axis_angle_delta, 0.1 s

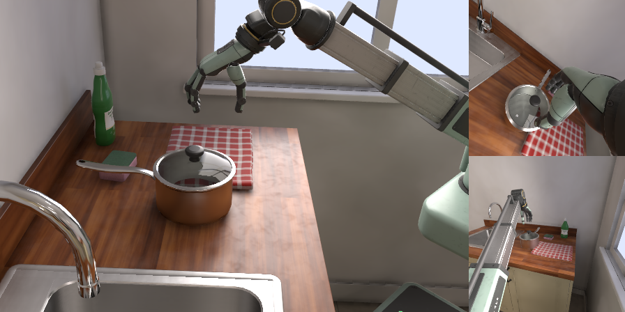R 427 639 245, 0 0 -100, 67 74 0, 70, tips 15 4 124, 21 89 125, 3 89 125, -12 90 122. Camera -269 1289 662, 61 -62 -49, -69 -72 4

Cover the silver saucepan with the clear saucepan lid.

done
